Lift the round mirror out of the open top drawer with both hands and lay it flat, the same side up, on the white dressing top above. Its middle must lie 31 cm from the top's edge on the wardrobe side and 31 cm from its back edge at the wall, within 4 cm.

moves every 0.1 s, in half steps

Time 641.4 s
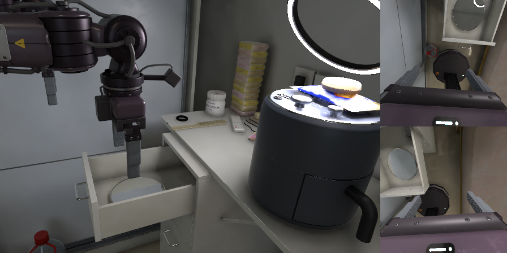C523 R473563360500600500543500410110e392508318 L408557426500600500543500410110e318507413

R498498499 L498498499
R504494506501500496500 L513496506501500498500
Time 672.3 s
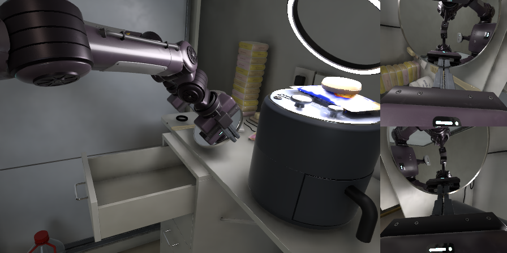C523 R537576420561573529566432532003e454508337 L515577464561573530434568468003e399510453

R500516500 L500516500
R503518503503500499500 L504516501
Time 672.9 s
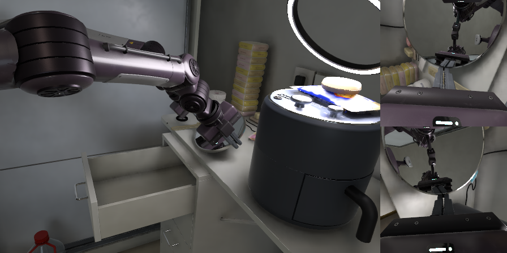C523 R540583421563572530565430531003e454513339 L518583465563572530435569469003e401515451

R513526506501500496500 L513526506501500496500
R509528505 L509526505501500496500
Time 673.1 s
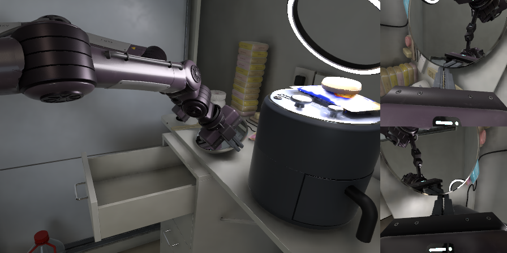C523 R541586422564571530564430531003e454516342 L520586466563571530436570469003e402518449

R505526504503500497500 L506526502501500496500
R503520503 L504522501
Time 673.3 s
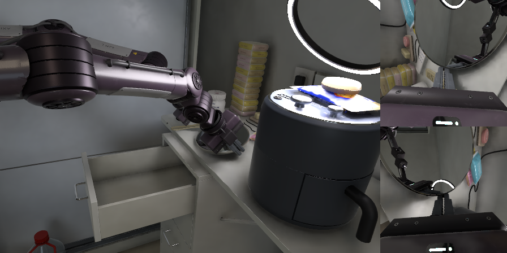C523 R543589422564570531563429530003e454518343 L521589467564570531437571469003e403520448

R502516501 L500516500
R500510500501498498500 L498510499501500498500
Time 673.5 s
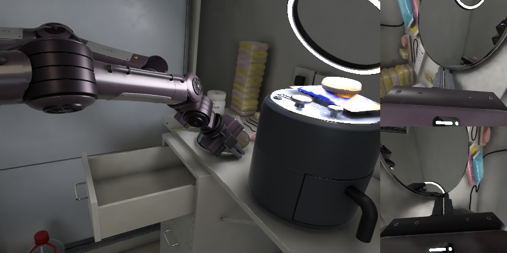C523 R543591423564570531563429530003e453520344 L522591467564570531437571469003e404522447

R496506499 L496506499
L497500497
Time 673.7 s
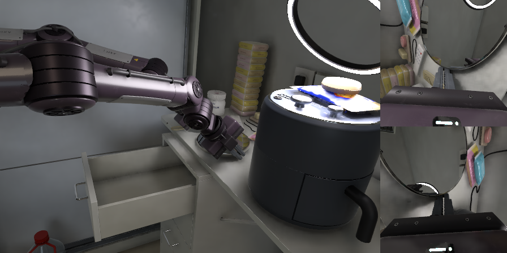C523 R543592423565570531563428530003e453521344 L522593467565570531437572469003e404523447

hold
hold
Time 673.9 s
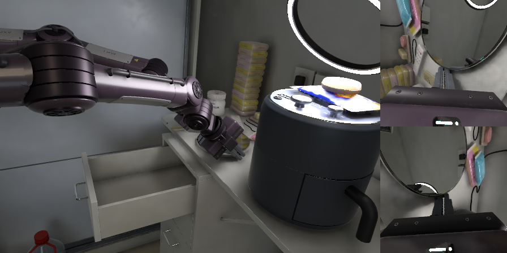C523 R543593423565570531563428530003e453521344 L522593467565570531437572470003e404523447

R496498499500500500510 L496498499500500500510
hold
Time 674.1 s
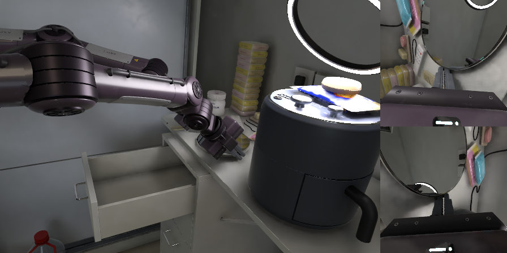C523 R544593423565570531563428530003e453521344 L522593467565570531437572470003e404523446

L494496498
hold
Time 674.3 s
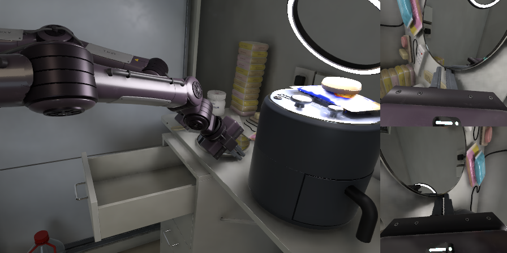C523 R543593423565570531563428530003e453521344 L523592467565570531437572470012e404523446

L492502498
L492502498500500500500
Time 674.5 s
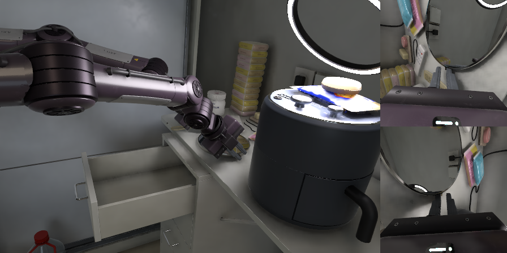C523 R544592423565569531562428530013e453521344 L523592467565569531438572470012e404523446

R493502496
R489498494 L489498496
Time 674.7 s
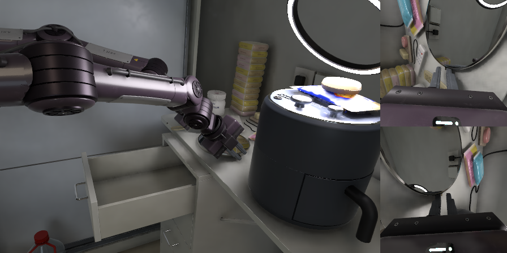C523 R544592423565569531562428530013e453521344 L523592467565569531438572470012e404523447

R482492490499500502517 L482492492499500502518
R469476484e507470477 L468476488e488470524
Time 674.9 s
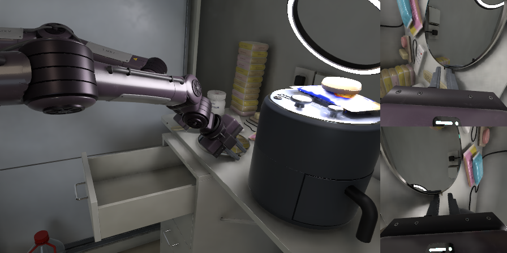C523 R543591423565569532562428530027e454519342 L521592466565570531437572470013e403522449

R455464477499500502518 L457456482500500500532e478452535
R448440471 L445438476
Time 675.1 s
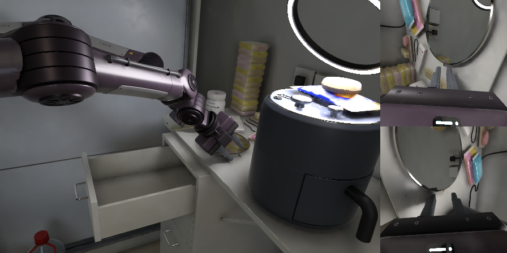C523 R538587421565569531563428530044e455513337 L517587464565570531437572470013e400515453

R439430468500500500516 L438430472500500500540
R439430468 L438430472500500500536
